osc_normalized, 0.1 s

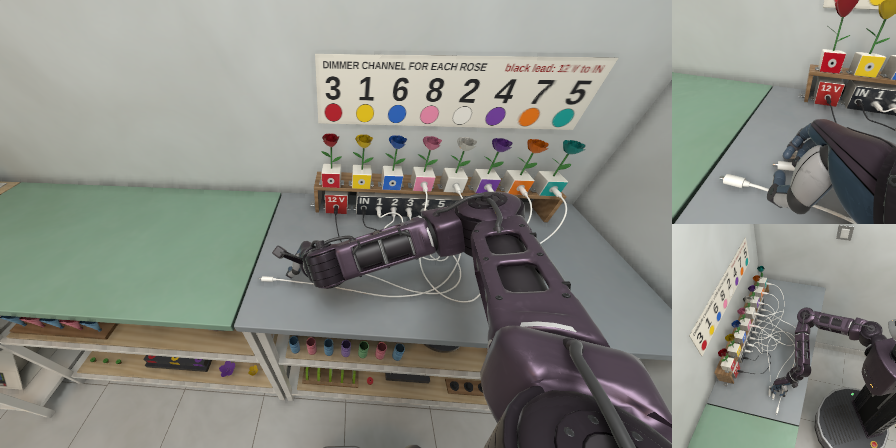R 523 -89 46, 29 50 -82, 82 -57 -6, 9, tips 15 24 90, 14 55 92, 6 36 62, -8 34 56, -18 33 50. Base. Camera 127 -35 544, 67 -29 -68, -39 -92 0

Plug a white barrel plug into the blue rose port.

[-0.008, 0.063, -0.042, -0.032, -0.014, 0.060, 0.78, 0.000, 0.000, 0.000, 0.000, 0.000, 0.000, 0.000, 0.000, 0.000, 0.000, 0.000, 0.000, 0.000, 0.000, 0.000, 0.000, 0.000, 0.000]
